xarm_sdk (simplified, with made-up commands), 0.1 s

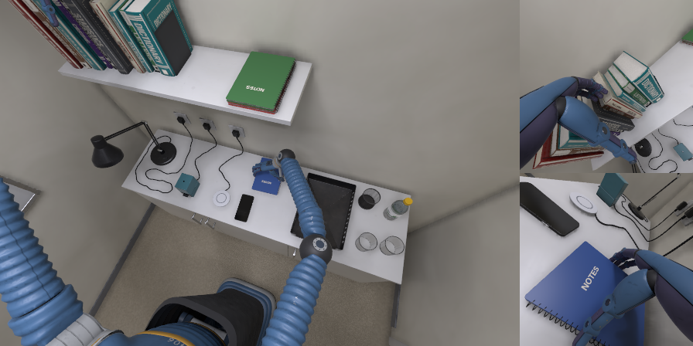R 859 15 7, -12 -2 -99, -6 100 -2, 116, tips 15 -42 129, 23 123 134, 6 124 132, -11 124 130. L 773 415 952, 0 0 -100, -100 0 0, 116, tips 15 27 139, 23 -111 142, 6 -111 142, -10 -112 137. Camera 361 -256 1234, 37 24 -90, 34 -93 -11
right.set_servo_cartesian([859.0, 15.3, 6.9, -179.1, -6.9, -176.9])
right.set_gripper_position(850)
right.move_thumb(14.8, -42.0, 129.3)
right.move_index(22.7, 122.9, 133.8)
right.move_middle(5.8, 124.2, 131.7)
right.move_ring(-10.8, 123.6, 130.4)
left.set_servo_cartesian([773.0, 414.8, 951.8, 179.9, -0.1, -89.9])
left.set_gripper_position(850)
left.move_thumb(15.1, 26.9, 138.8)
left.move_index(23.0, -110.9, 142.2)
left.move_middle(6.0, -110.8, 142.1)
left.move_ring(-10.5, -111.5, 137.5)

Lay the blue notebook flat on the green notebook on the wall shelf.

right.set_servo_cartesian([846.3, -26.2, 3.8, -179.7, -6.9, -177.7])
right.move_thumb(14.8, -23.0, 139.3)
right.move_index(21.7, 103.2, 139.4)
right.move_middle(5.8, 114.2, 135.7)
right.move_ring(-10.6, 117.0, 132.2)
left.set_servo_cartesian([773.5, 414.3, 951.8, 179.9, 0.0, -89.9])
